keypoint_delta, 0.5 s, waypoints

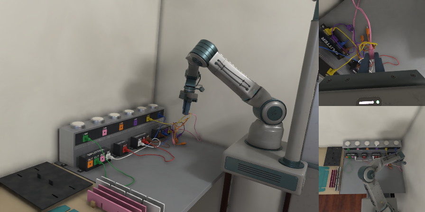R 180 361 1491, -8 100 -5, 55 1 -84, 12. Camera 573, 2 22 98, 100 -8 0

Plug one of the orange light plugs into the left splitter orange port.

R480621472532500511497500511
